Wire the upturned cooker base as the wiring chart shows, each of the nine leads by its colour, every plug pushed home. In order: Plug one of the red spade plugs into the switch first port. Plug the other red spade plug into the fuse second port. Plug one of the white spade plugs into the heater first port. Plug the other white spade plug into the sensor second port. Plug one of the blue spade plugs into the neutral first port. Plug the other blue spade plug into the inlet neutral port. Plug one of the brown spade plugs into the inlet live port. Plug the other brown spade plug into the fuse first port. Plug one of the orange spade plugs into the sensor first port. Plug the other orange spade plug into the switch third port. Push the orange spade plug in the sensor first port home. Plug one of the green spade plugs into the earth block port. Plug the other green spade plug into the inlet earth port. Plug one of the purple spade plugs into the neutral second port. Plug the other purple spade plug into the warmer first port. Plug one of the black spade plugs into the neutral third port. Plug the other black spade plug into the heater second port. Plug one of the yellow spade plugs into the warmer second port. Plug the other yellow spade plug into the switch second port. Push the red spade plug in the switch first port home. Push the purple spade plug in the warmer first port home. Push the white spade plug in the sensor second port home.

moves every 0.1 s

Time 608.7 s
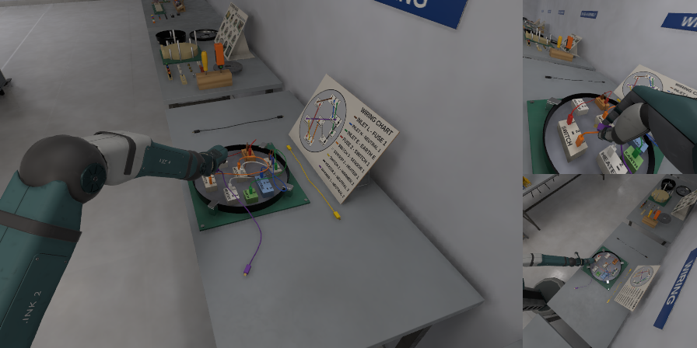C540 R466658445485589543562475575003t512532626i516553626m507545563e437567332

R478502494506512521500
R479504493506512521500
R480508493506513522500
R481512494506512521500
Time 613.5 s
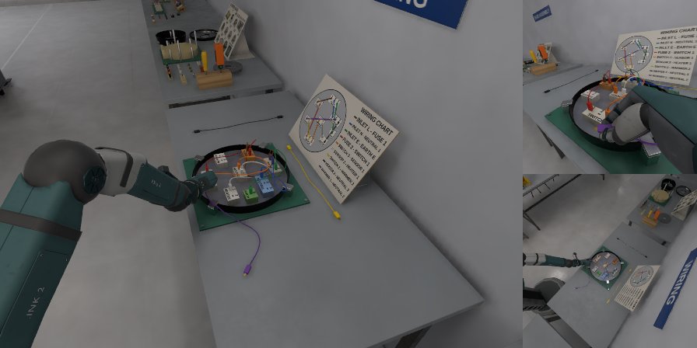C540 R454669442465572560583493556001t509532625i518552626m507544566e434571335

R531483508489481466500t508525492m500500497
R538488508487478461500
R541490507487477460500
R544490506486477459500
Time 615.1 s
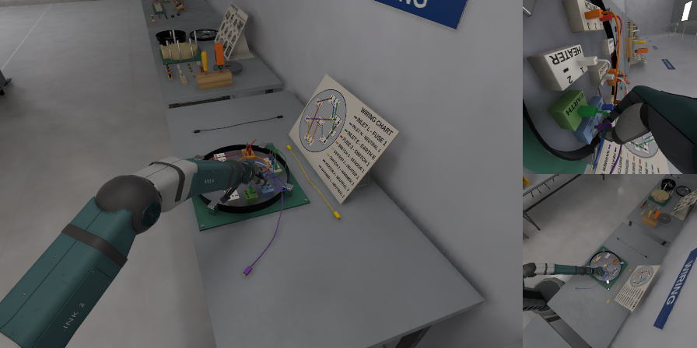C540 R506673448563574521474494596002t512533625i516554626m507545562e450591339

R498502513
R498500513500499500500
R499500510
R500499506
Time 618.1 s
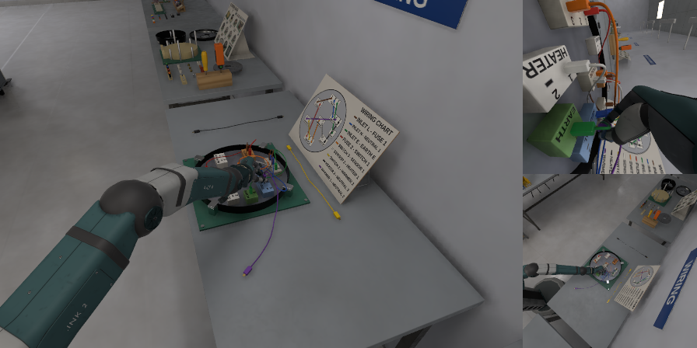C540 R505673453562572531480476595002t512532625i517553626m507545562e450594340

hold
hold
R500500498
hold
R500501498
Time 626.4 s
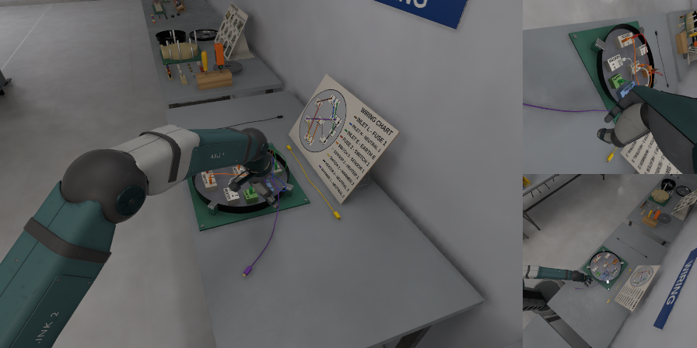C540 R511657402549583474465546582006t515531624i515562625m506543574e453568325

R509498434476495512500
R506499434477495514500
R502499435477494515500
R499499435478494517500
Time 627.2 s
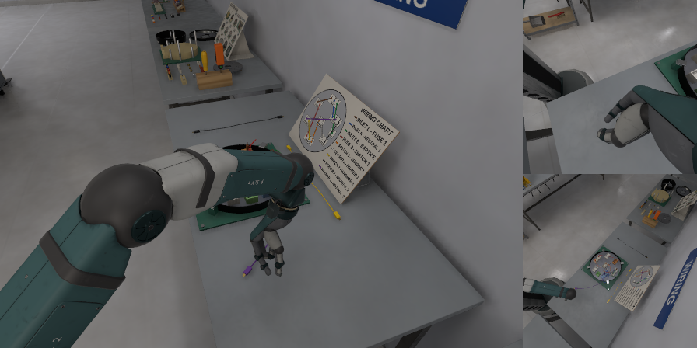C540 R509655348520573434427556540006t515531624i515562625m506543574e464566315

R488499437482495529500
R488499438483495532500
R487499441485497534500
R489499452489498531500
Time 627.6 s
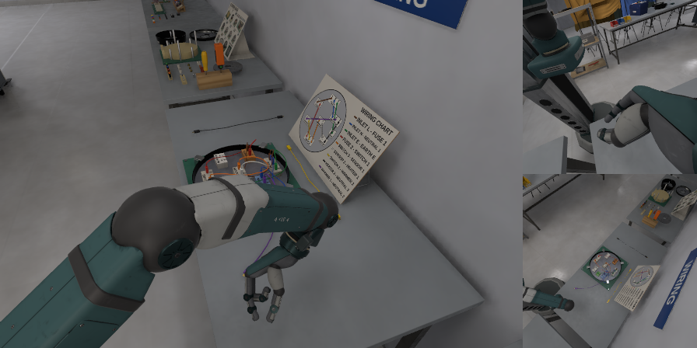C540 R503654322494561421406525526006t515531624i515562625m506543574e473572311

R492500466492499524500
R496500483495500514500
hold
hold
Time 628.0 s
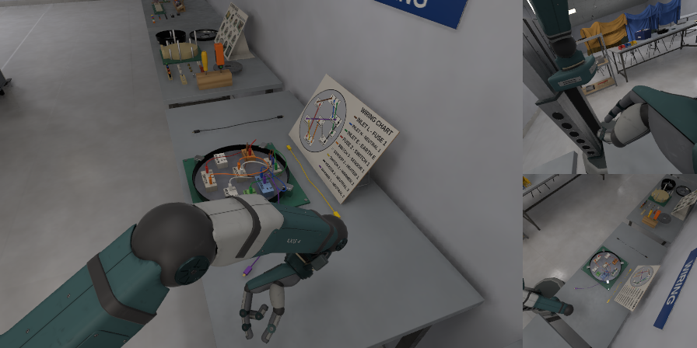C540 R501654316485555418403510524006t515531624i515562625m506543574e477577309

hold
R500500500
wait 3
B500500502
B500500512
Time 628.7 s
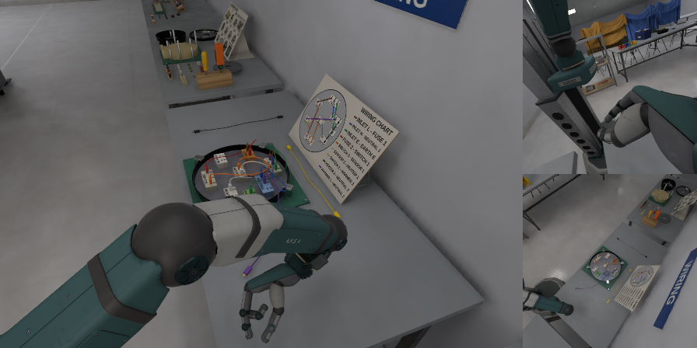C540 R501654316485555418403510524006t515531624i515562625m506543574e477577310

B500500529
R499500501 B500500546
B500500554
B500500550
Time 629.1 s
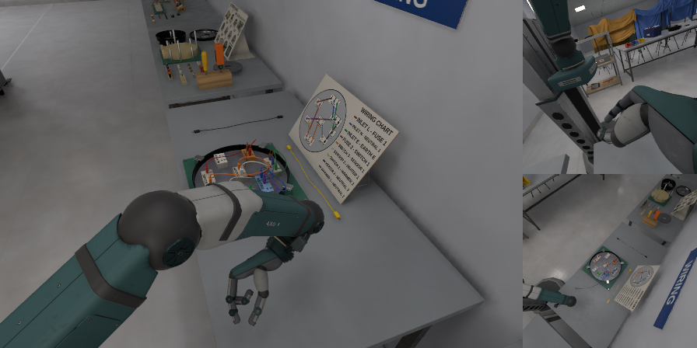C540 R493654325494554416401510513006t515531624i515562625m506543574e470577316

B500500536
hold
R501500499 B506500500
B515500492
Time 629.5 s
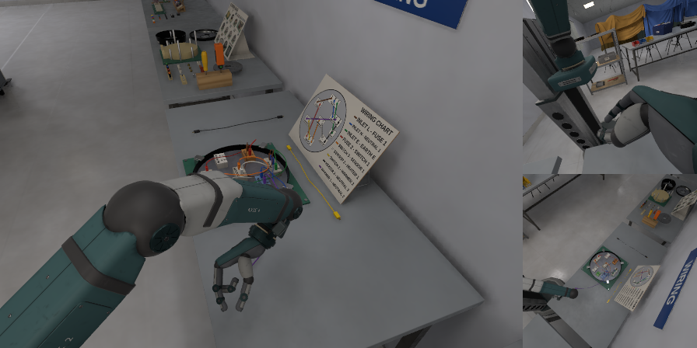C540 R488654330499555416401510507006t515531624i515562625m506543574e466577320

B527500489
B537500485
B546499481
B553499478
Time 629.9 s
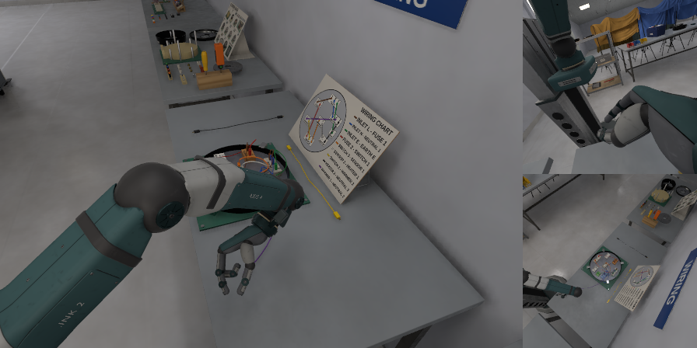C540 R489654341496555416401510511006t515531624i515562625m506543574e465577331

R500500500 B560499476
R500500500 B566498474
B570498471
B572498472
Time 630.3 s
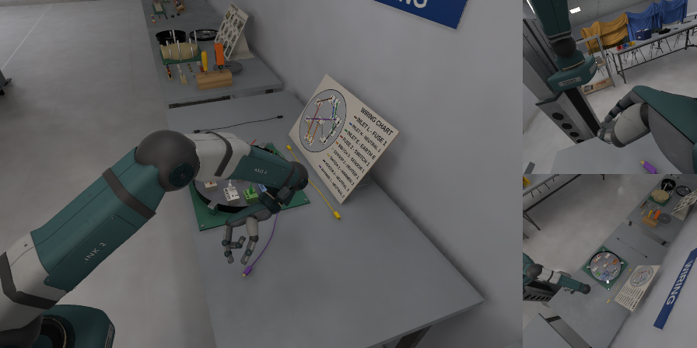C540 R490654360489555417402510519006t515531624i515562625m506543574e466577353

B572498473
B571498472
B567498474
B563499476
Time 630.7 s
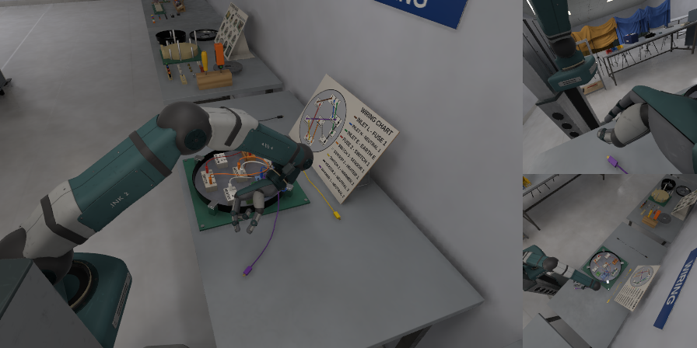C540 R493654383483555418404510527006t515531624i515562625m506543574e468577377

B556499478
B549499480
B540499483
R500500499 B530500489
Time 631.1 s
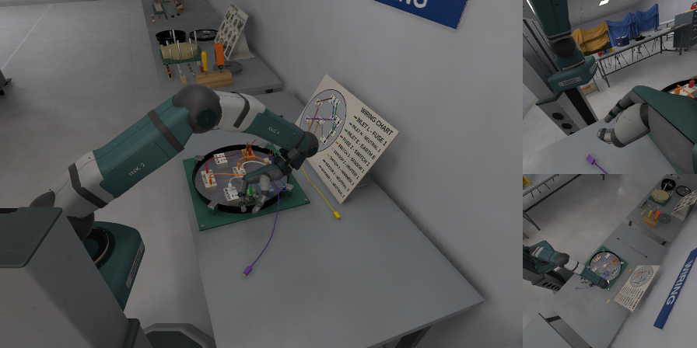C540 R496654399478554419406510532006t515531624i515562625m506543574e471577394

B519500493
B509500496
hold
hold
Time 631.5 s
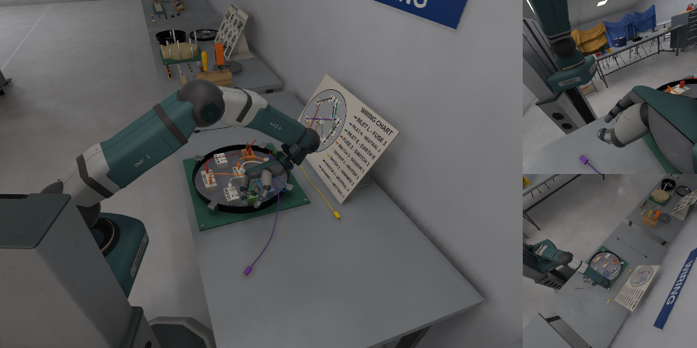C540 R496654403477554419406510533006t515531624i515562625m506543574e472577399

hold
hold
R502508492499502501500t500495500i500505500
R504517483499505503500
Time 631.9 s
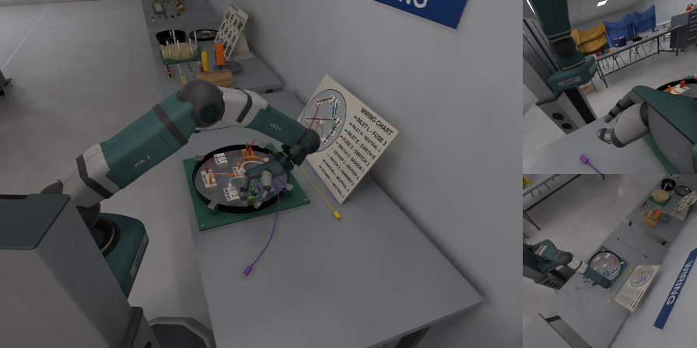C540 R497655402476554419406509534008t515531624i515563625m506543574e473577398

R506528471498508505500t500496500
R507536464497510506500
R506541461497511507500
R504542463498510506500
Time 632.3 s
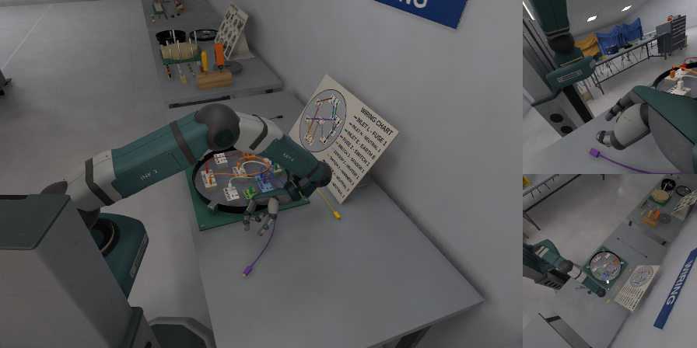C540 R499668388461548422411503546013t515527624i515567625m506544574e481589391

R501540471499508504500
R497535480499505502500
R496527489500503501500
R497518495
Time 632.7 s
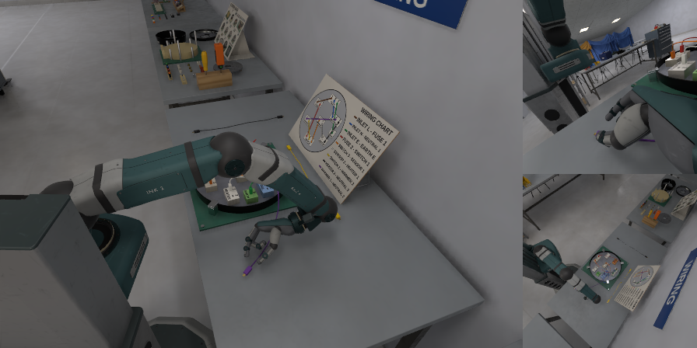C540 R498683378452545425416500554013t515527624i515567625m506544574e487600385

R498509498
R499503500
hold
hold
hold
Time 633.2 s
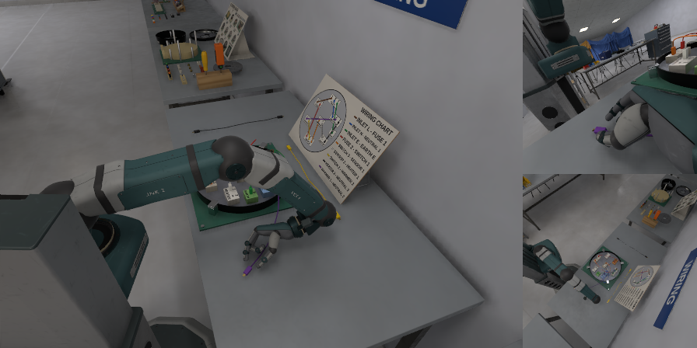C540 R498685378452546425416500554013t515527624i515567625m506544574e487602384

hold
hold
hold
R501500500
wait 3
R496502495499501500500t501503499i500497499
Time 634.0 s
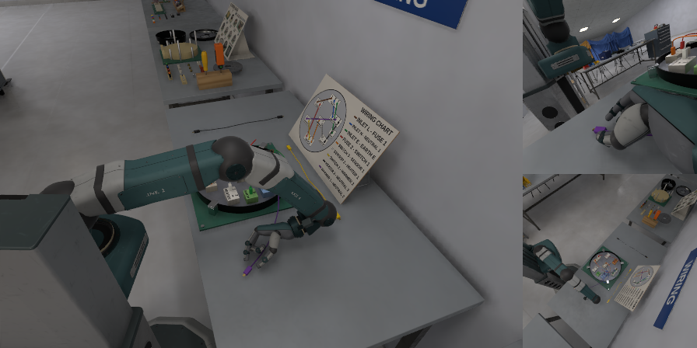C540 R498685378452546425416500554013t515527624i515567625m506544574e487602384

R493504490499503500500t501510498i501490498m500500498
R492507488t500505499i500496499m500500499
R493509491500502500500t501510498i501491498m500500498
R496510495t500495501i499504501m500500502
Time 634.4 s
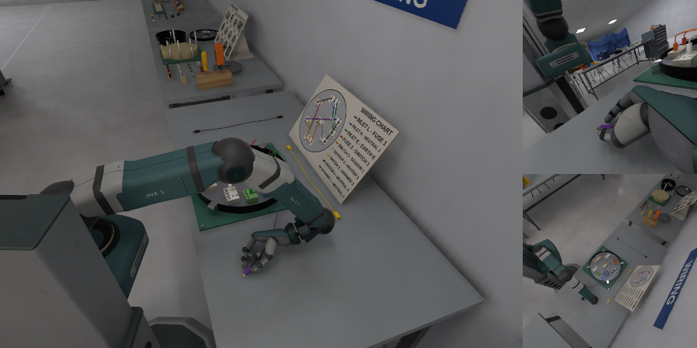C540 R495688374449545427418500557003t515534623i516560624m506543573e488601382

R499509498t500502500i500497500m500500501
R500506499500500500500t499494502i499506502m500500502
Rt498495502
Rt497494501i498506501
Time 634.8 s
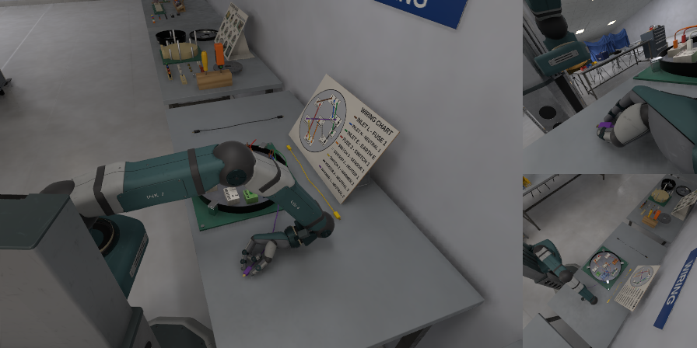C540 R495689374449545427418500557005t517532624i516561625m506543574e488603381

Rt497494501i498507501
Rt497503500i499500501
Ri499499501
Rt498505500
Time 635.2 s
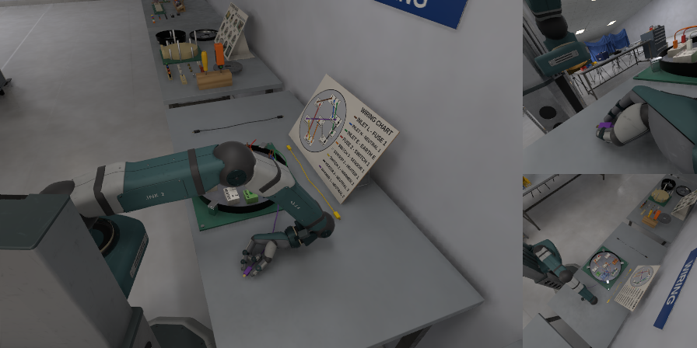C540 R495689373448545427418500557005t517532625i516560625m506543574e488603381

Rt498506500i500496500
Rt498505500i500495500
Rt498501500i499499500
Rt498505498i500495498m500500499
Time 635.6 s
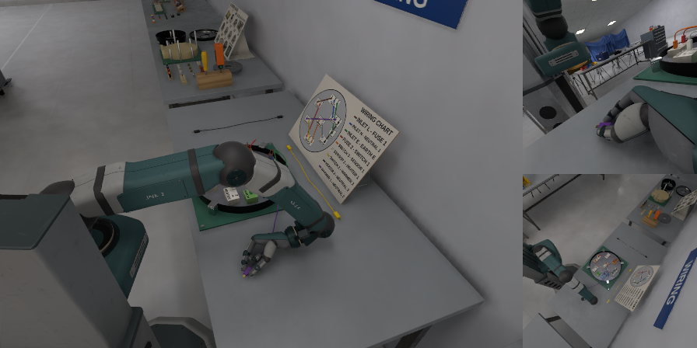C540 R495689373448545427418500557002t517534625i516559626m506543574e488603381

Rt499510496i501491496m500500497
Rt499513495i501488495
Rt499511496i501489496m500500497
Rm500500497
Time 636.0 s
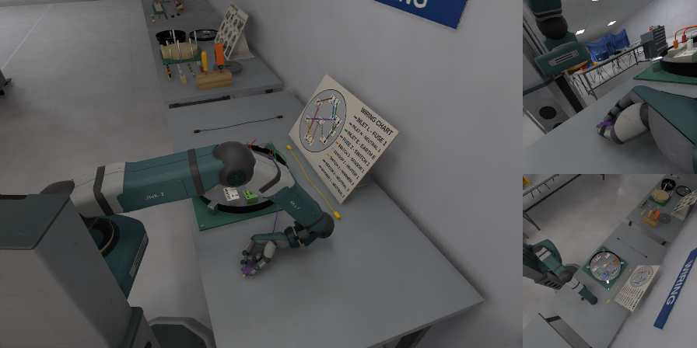C540 R494689373448545427418499557000t517536624i517559625m506544571e488603381

Rm500500497
hold
Rt499512496i501487496m500500497
R500502500t499513496i501486495m500500497
R500500500m500500497
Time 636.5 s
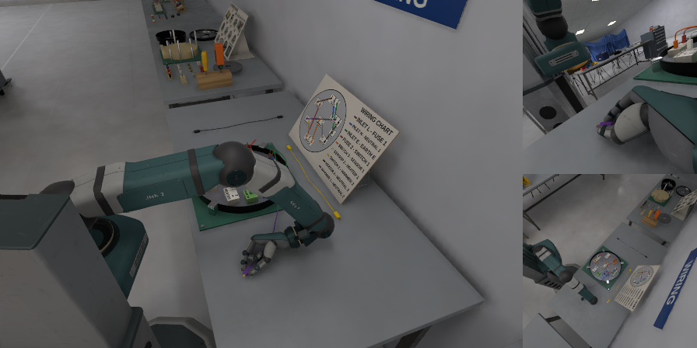C540 R494689373448545427418499557000t517536624i516559625m506544567e488603381

R499494500i502486495m500500497
R499485503
R498474512501496499500t500511496i502488496m500501497
R496467524502492499500t500507498i501492498
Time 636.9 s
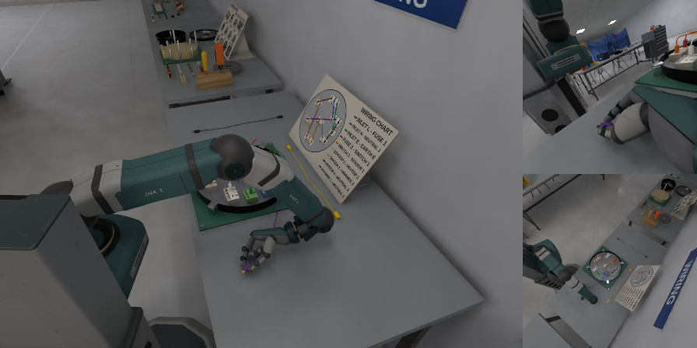C540 R494683375450546426417500556000t516536624i516559625m506544564e487597383

R492465538503487498500t500505498i501494498m500501499
R488466548504483498500t500506498i501493498
R483470554504481498500t500506499
R479474554504481499500t500508498i501492498
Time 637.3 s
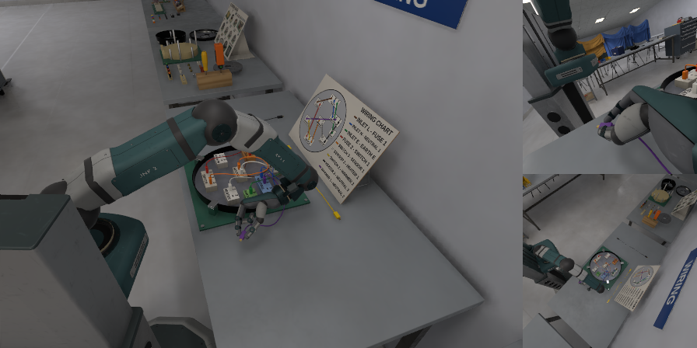C540 R490670393469551420407500536002t516535624i516559625m507545563e477584397

R475478553505480499500t501509497i502491497
R471481552505480499500t501511496i502490496
R468483552505480500500t501512496i502488496
R465485549505480500500t502513496i502487496
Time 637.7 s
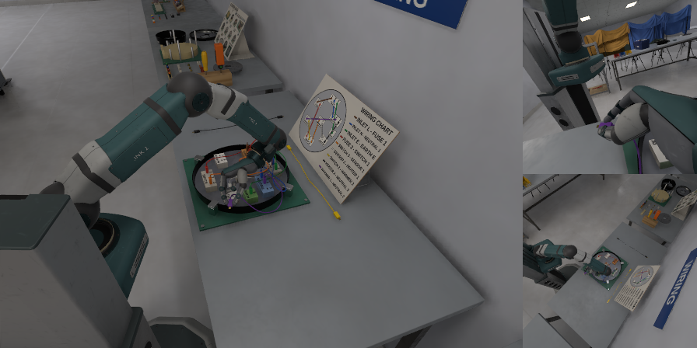C540 R479662416494557418400500507001t516536624i516558625m507545563e462577412

R461490547506480500500t502514495i502486495
R457495544506479501500
R454499542505479501500
R454504538505480501500
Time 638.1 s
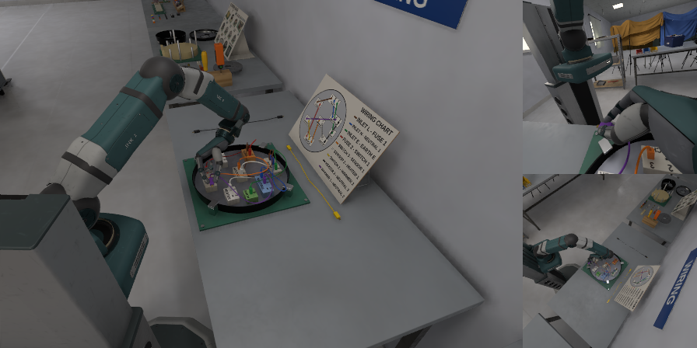C540 R462659435518563424403500477001t517536624i516558625m507545563e444573424

R457513531505482501500
R464522524504485502500
R478531514502491501500
R491534505
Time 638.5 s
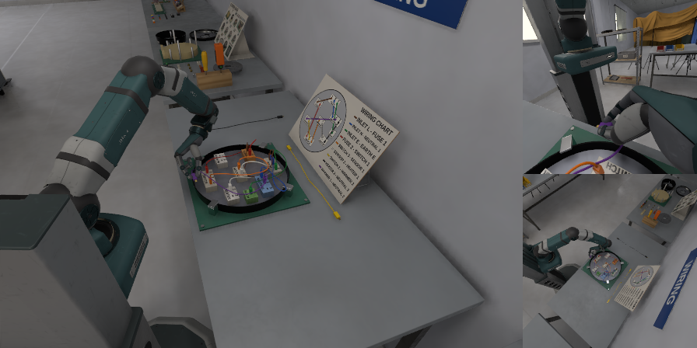C540 R447668446532567433410500457001t517536624i516558625m507545563e432578432

R500528500
R502519499
R501509500t500509498i501491497m500500499
R500503500t500505499i501494498
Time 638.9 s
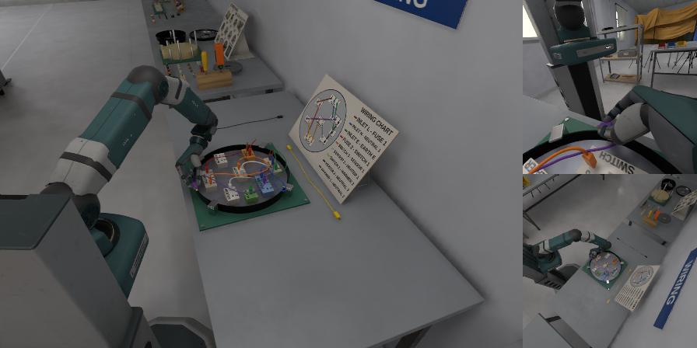C540 R447676447533567433410501457001t517536624i516558625m507545563e433583434

Rm500500501
Rt500507498
R501500500501500501500t500506498i500495498
R501503500500499502500t500505499i500496499m500499502
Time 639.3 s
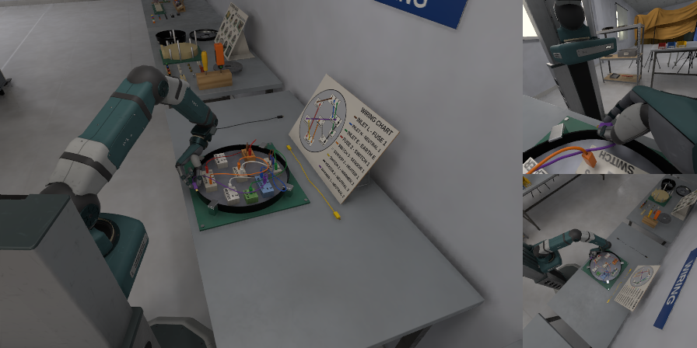C540 R447676447533567434410501457002t517535625i516559625m507545564e433583434

R500506500499499503500t500504499i500497499m500499503
R500507501
R500505501m500500502
R500505500m500500502
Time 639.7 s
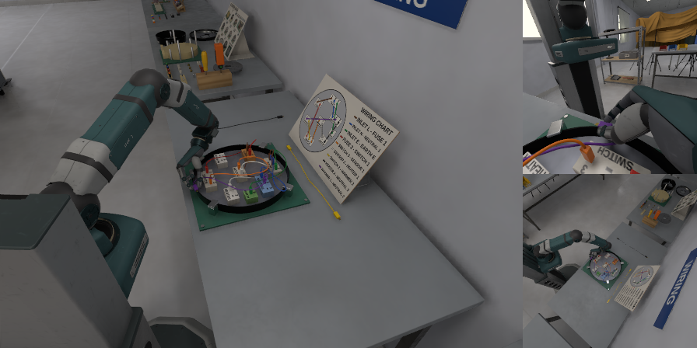C540 R447679447532567433410498455002t517535625i516559625m507544566e433586435

R500505500500500500500
hold
hold
hold
Rt498504499
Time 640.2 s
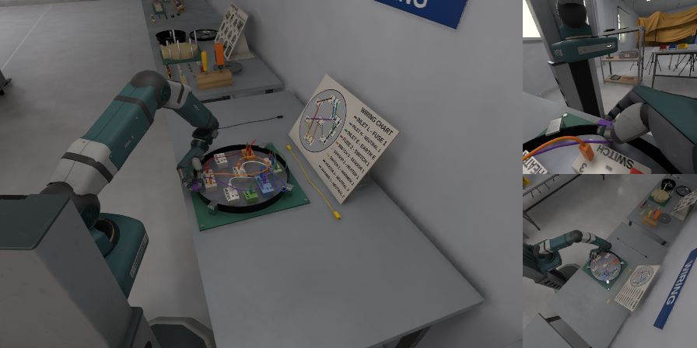C540 R447680447532567433410498455002t517535625i516559625m507544568e433587436

hold
Rt498503499m500500501
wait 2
R500492500t499508498i501492498
R500481500t499515495i502486495m500500499
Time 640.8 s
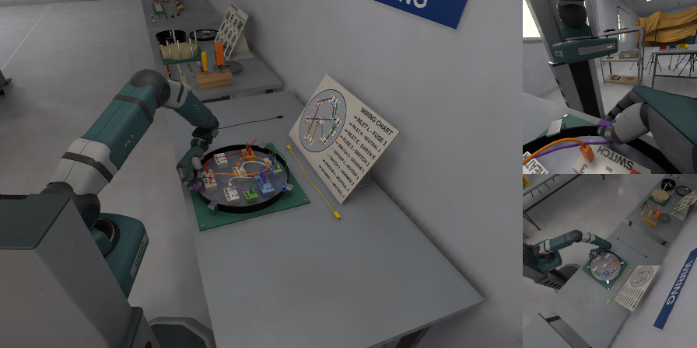C540 R447678447532567433410498455001t516535624i516559625m507544569e433586435

R500465500504502496500t501517494i503484494m500500497
R501455502510504490500t501510497i502490497
R502454506519509482500t501509497m500500497
R504462512526513476500t500508497i501492497m500500497
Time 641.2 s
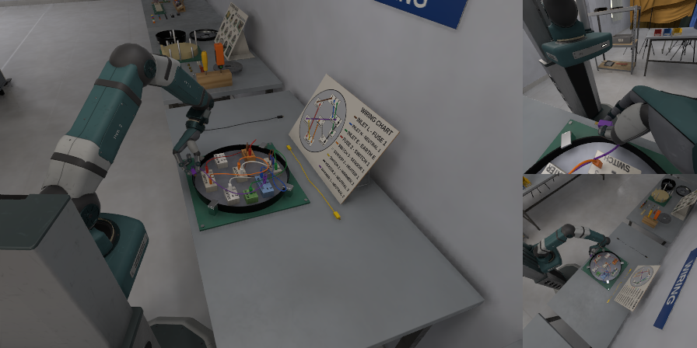C540 R448661449539573444409522465001t516536624i516559625m507544565e430568427

R506476519531517475500t500509497i501490497
R508487524534520476500t501511496i502489496m500501498
R510494529536522478500t501514495i502487495
R510497533537523481500t501516495i502485495
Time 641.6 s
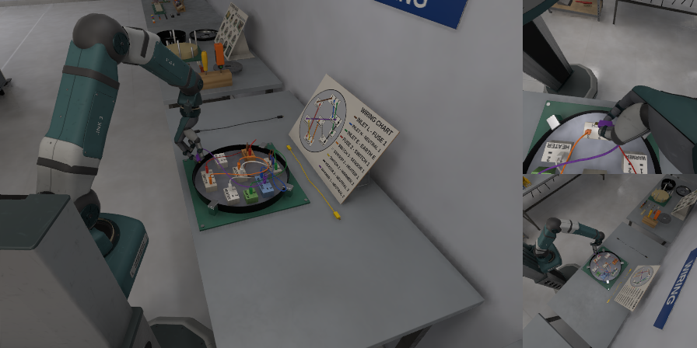C540 R451656461552579467419558511001t515536624i516558625m507545563e425549411

R511499536538523484500t502517494i502484494
R511500537539522487500t502519493i503482493
R510502537541522490500
R508503536542522493500
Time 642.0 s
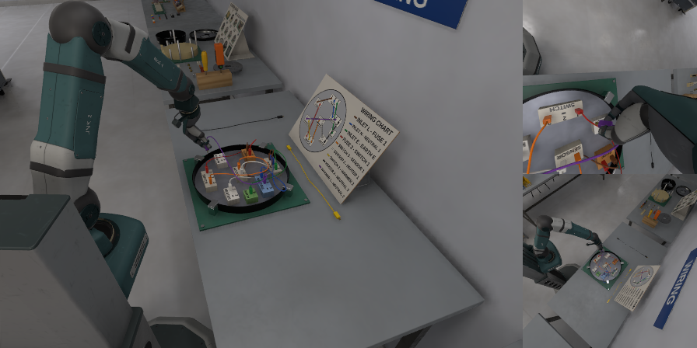C540 R456657477559580493442548566000t515536624i516558625m507545563e421542402

R506505534542520496500
R504508530541517499500
R501516521532512500500
R500524512522507501500
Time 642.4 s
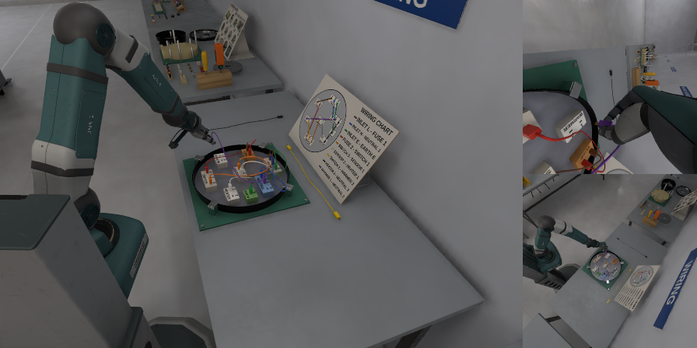C540 R458661488561577519461509592000t515536624i516558625m507545563e422543403

R499531505511503500500
R501533502
R506524503501501499500t502515495i503484494
R511514504t502509497i502490496
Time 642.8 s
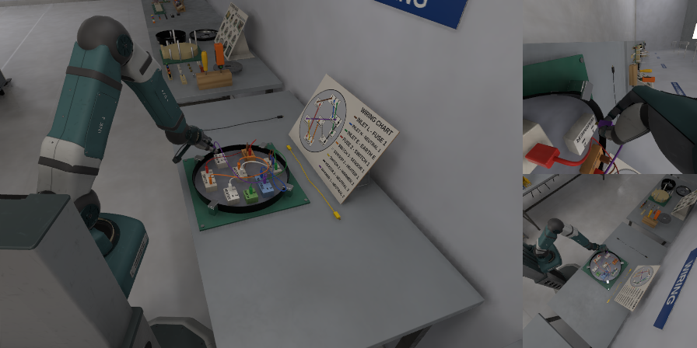C540 R460671490562575523463502593001t515536624i516559625m507545563e426550412

R512505504500502500500t501508498i501492497
R510501503
R506500502500501500500
hold
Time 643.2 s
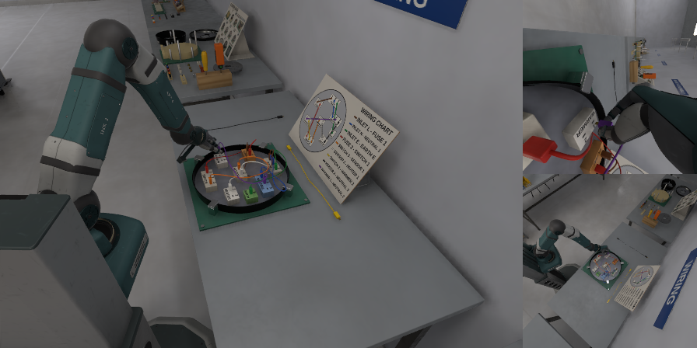C540 R463672491563575522465502594001t516535624i516559625m507545563e427552414

hold
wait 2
R500502500503502501500
R500505500506503502500
R500507499
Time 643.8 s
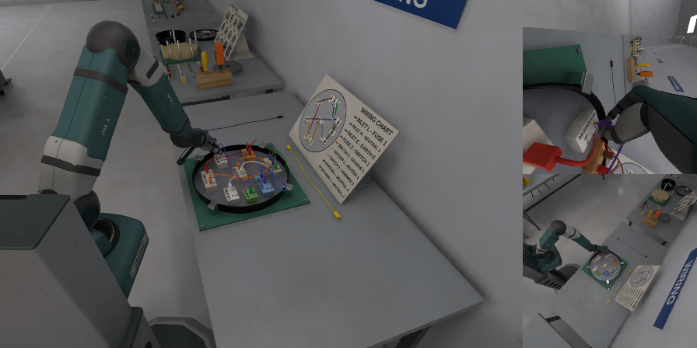C540 R463673491562575524467497594001t516535624i516559625m507545563e428553415

R500507500502501500500
R500505500
Rt501510497i501491497
Rt503512496i502489496
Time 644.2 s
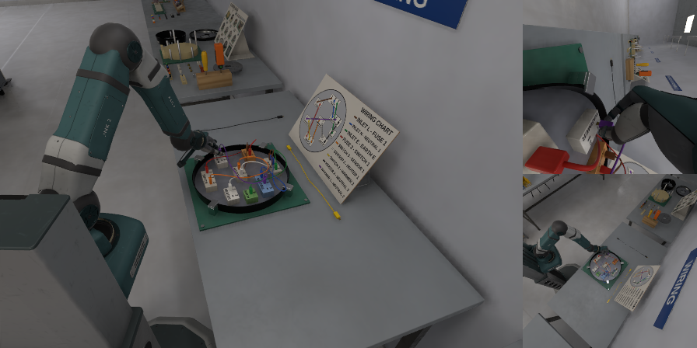C540 R463675491562574524468496595001t514536624i516559625m507545563e429555416

Rt503514495i502487495
Rt503515495i502485495
Rt503517494i503483494
Rt504518493i504481493
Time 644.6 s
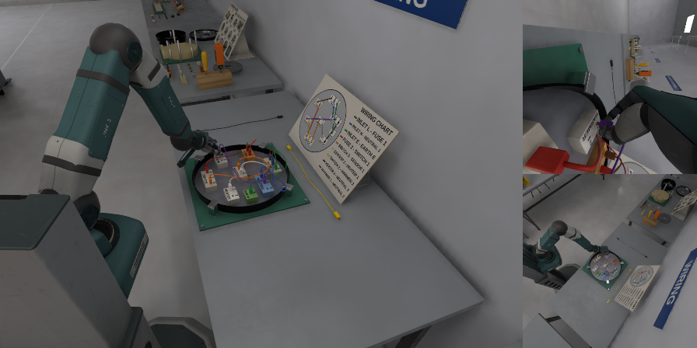C540 R463675491562574524468496595000t514536624i516559625m507545563e429555416

hold
Rt504519493i503480492
R500502498501501501500t504519493i501478491
R500503497503502502500i500478490
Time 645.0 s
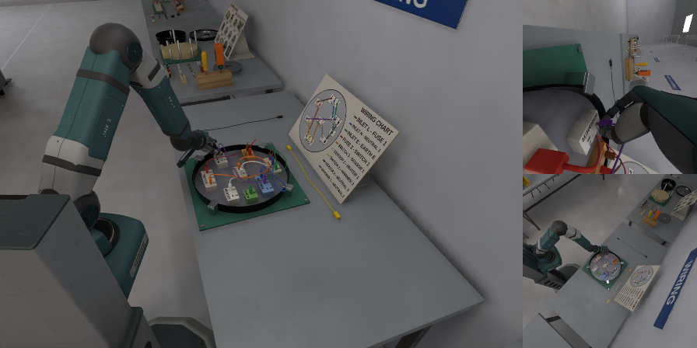C540 R463674491562574525469494595000t515538624i519559626m507545563e429555416

R500504497504503503500t504519492
R500506497505504504500
R501508498505504504500
R501508498505503503500t507518493
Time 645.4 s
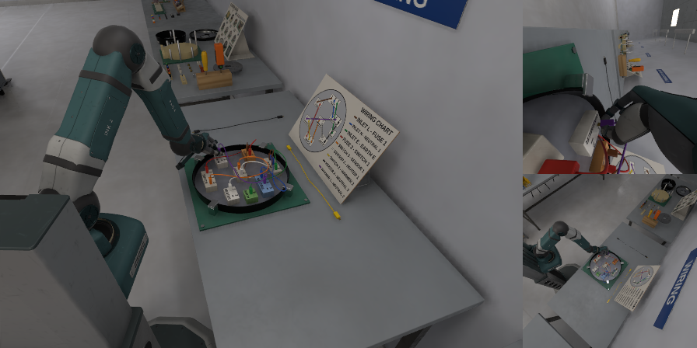C540 R463675491560575528474485595000t512539623i521559626m507545563e429556417

R500509498504503503500
R500510497503502503500t511517494
hold
hold
